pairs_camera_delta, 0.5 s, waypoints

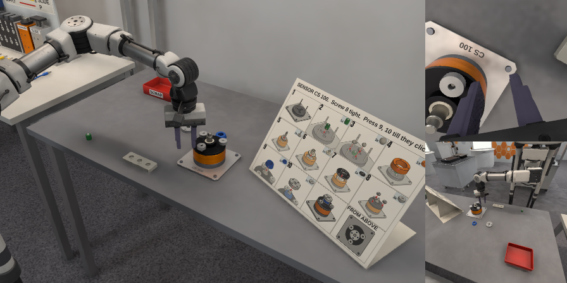R -78 6 1069, 0 82 57, -99 7 -10, 32. Base. Camera 693, 0 -82 -57

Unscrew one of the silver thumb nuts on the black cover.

position x=+13 y=+16 z=-22 rotation rx=+0.0 ry=+0.0 rz=+0.1 | base forward=+0 left=+0 turn_left=+0.0
